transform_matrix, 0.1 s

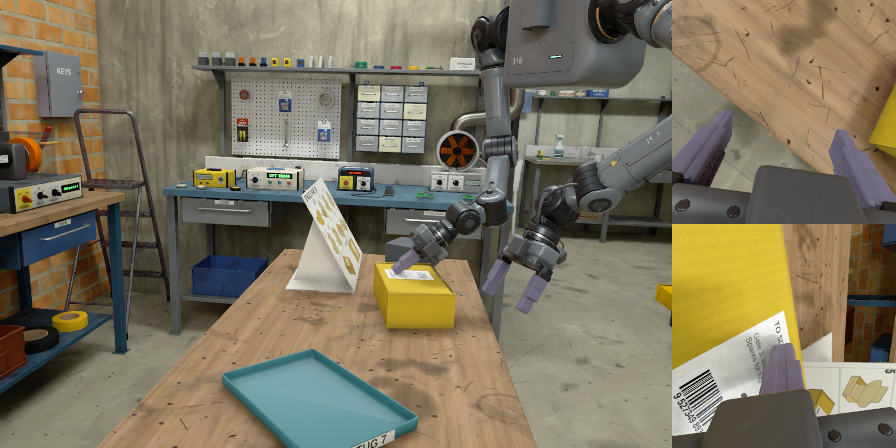R 417 -60 100, 73 -25 -64, 61 -20 77, 0. L 358 280 132, 50 -2 -86, -1 -100 1, 94. Base. Camera 1071 1101 482, -38 -90 -20, -93 38 3
right matrix: 0.319 0.608 0.727 0.417 0.948 -0.202 -0.246 -0.060 -0.003 0.767 -0.641 0.100; gripper: 0.000
left matrix: 0.865 -0.009 0.502 0.358 -0.002 -1.000 -0.015 0.280 0.502 0.012 -0.865 0.132; gripper: 0.094
base: 0.000 0.000 0.000

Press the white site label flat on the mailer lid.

right matrix: 0.319 0.608 0.727 0.411 0.948 -0.203 -0.247 -0.058 -0.003 0.768 -0.641 0.119; gripper: 0.040
left matrix: 0.865 -0.009 0.502 0.357 -0.002 -1.000 -0.015 0.280 0.502 0.012 -0.865 0.132
